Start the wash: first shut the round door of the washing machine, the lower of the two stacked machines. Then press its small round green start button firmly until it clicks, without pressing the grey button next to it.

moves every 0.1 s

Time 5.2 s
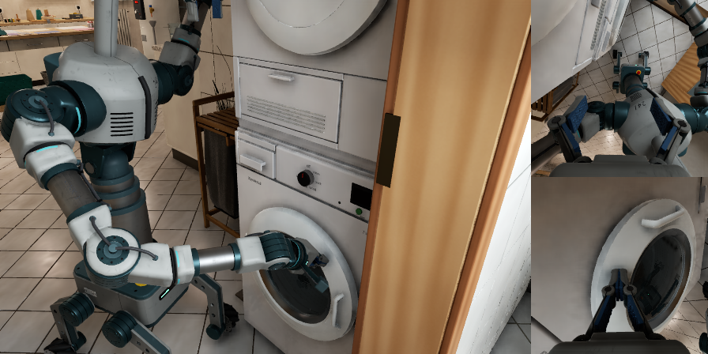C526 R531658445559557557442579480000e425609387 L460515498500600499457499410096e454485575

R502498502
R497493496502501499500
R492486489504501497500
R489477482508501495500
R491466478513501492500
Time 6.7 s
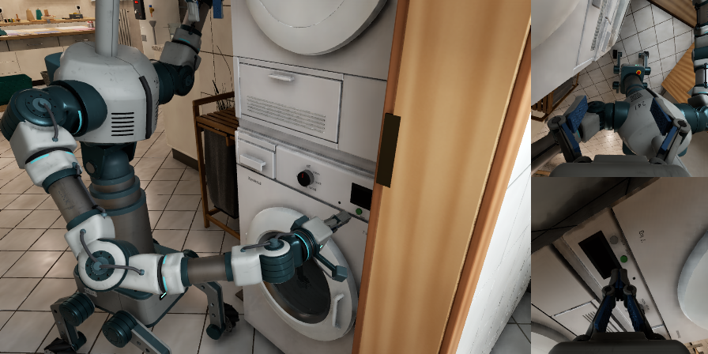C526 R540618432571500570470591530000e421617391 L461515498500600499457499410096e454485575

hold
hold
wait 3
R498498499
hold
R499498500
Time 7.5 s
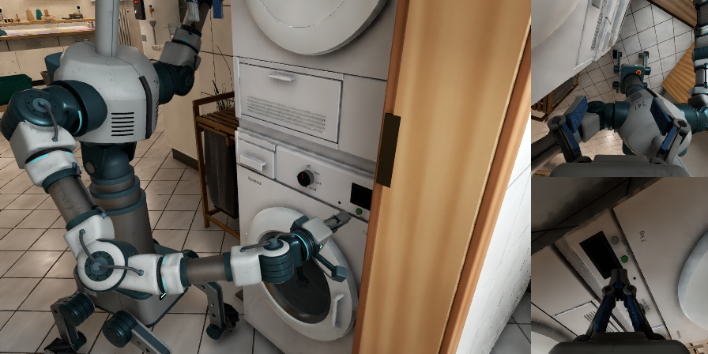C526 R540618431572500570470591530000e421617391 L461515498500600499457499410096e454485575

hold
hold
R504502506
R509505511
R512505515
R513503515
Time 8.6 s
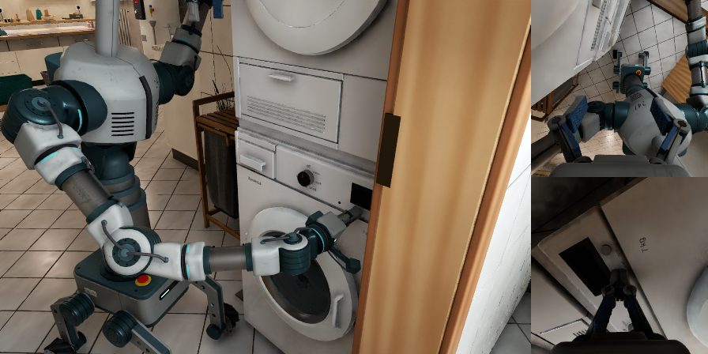C526 R549621441571500570470591530000e430615400 L461515498500600499457499410096e454485575

R505498506
R504498505
hold
hold
hold
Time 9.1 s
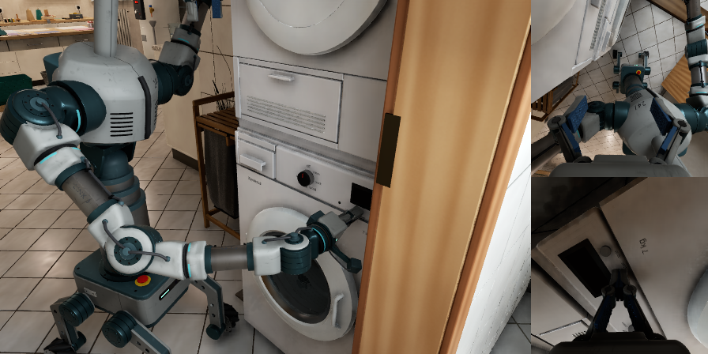C526 R549621441571500570470591530000e431615401 L460515497500600499457500410096e454485574

R494498496
R484498487500501500540
R472498476500500500540
R465497469500500499540
R462498466500500499540
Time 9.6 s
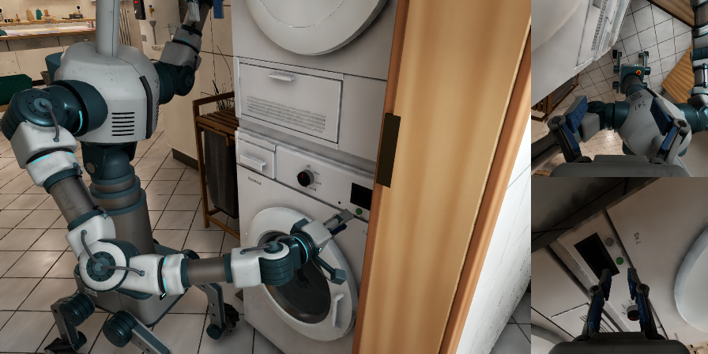C526 R538621430572501569471591530037e420618392 L461515498500600499457499410096e455485575

R463499467500499500540
R469498472501499500540
R476498480501499499532
R487498490
R495498497
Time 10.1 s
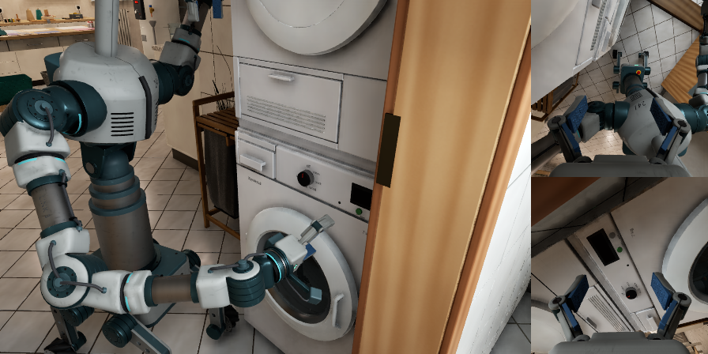C526 R526621419572500569471591530096e407620384 L461515498500600499457499410096e454485575

hold
hold
hold
hold
hold
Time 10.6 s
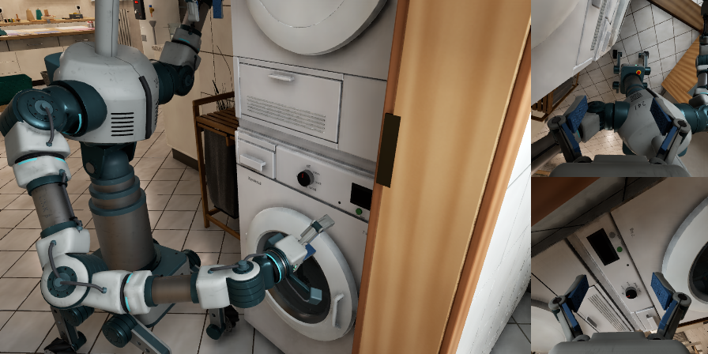C526 R526621419572500570471591531096e407620384 L461515498500600499457499410096e454485575

hold
hold
hold
hold
hold
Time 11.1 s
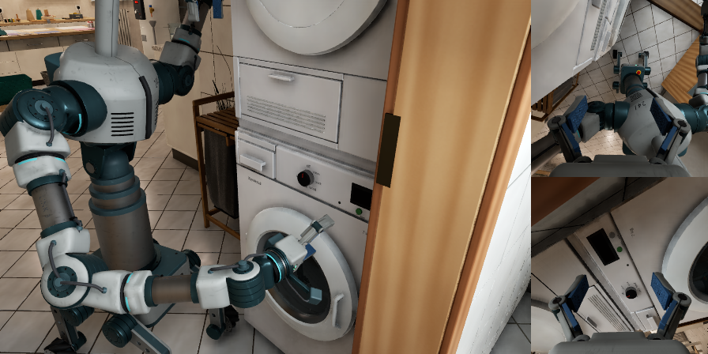C526 R526621419572500570471591530096e407620384 L461515498500600499457499410096e454485575

done
